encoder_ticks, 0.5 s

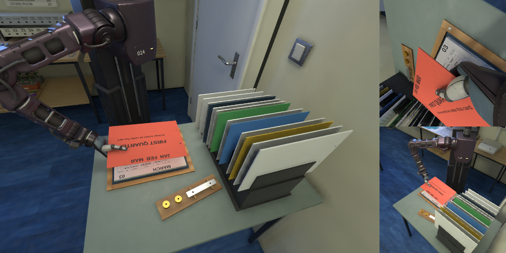R joints -26 88 -55 112 74 41 146, 274 -302 102, 78 61 10, 18 -7 -98, 0, tips 13 35 104, 17 46 105, 4 45 105, -10 42 102, -23 42 91. Torso joints 740. Base. Camera 703 -518 660, -39 61 -70, 81 59 6
1756,3046,1423,3318,2895,2511,3705,0,13,35,104,17,46,105,4,45,105,-10,42,102,-23,42,91,740,0,0,2048

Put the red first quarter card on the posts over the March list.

1764,3023,1426,3291,2864,2499,3727,0,14,47,99,17,37,102,4,44,105,-10,39,100,-23,42,92,740,0,0,2048
